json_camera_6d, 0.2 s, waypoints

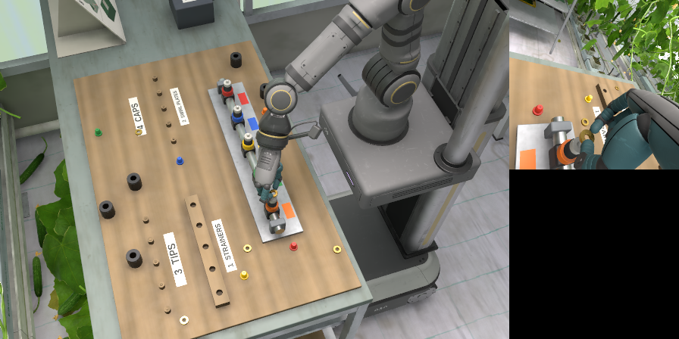R 37 52 1207, 13 60 79, -46 74 -48, 6, tips 15 25 91, 15 49 92, 6 37 54. Base. Camera 1135, 0 -57 -82
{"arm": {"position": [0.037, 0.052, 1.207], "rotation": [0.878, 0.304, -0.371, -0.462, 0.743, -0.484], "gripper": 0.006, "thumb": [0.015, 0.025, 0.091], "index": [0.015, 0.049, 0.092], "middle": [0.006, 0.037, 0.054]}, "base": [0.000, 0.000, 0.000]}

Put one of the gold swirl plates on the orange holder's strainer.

{"arm": {"position": [0.037, 0.050, 1.208], "rotation": [0.878, 0.303, -0.371, -0.460, 0.746, -0.481], "gripper": 0.000, "thumb": [0.016, 0.032, 0.088], "index": [0.016, 0.043, 0.089], "middle": [0.006, 0.037, 0.053]}, "base": [0.000, 0.000, 0.000]}
